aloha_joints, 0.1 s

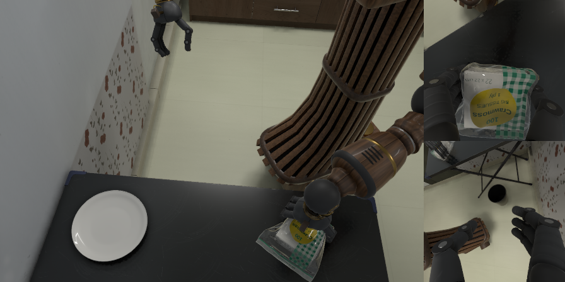R joints 19 9 81 48 -98 38, 560 -162 916, 2 62 -78, 85 -43 -32, 63, tips 0 -41 145, 23 40 146, 0 40 146, -23 40 146. L joints 5 33 71 37 -88 -70, 412 490 775, -15 -9 -99, -51 86 0, 103, tips 0 66 145, 23 -53 147, 0 -54 146, -23 -55 146. Torso joints 880. Camera 808 750 1713, -22 -53 -82, -93 37 1
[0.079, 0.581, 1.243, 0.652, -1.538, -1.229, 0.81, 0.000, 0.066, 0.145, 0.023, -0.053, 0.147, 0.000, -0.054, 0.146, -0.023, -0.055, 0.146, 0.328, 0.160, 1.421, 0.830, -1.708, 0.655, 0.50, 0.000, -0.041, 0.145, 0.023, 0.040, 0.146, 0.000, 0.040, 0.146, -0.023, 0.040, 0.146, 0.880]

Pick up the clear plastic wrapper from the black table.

[0.079, 0.582, 1.243, 0.653, -1.537, -1.229, 0.60, 0.000, 0.046, 0.147, 0.023, -0.044, 0.148, 0.000, -0.045, 0.147, -0.023, -0.045, 0.147, 0.328, 0.160, 1.422, 0.830, -1.708, 0.656, 0.51, 0.000, -0.041, 0.145, 0.023, 0.041, 0.147, 0.000, 0.041, 0.147, -0.023, 0.041, 0.147, 0.880]
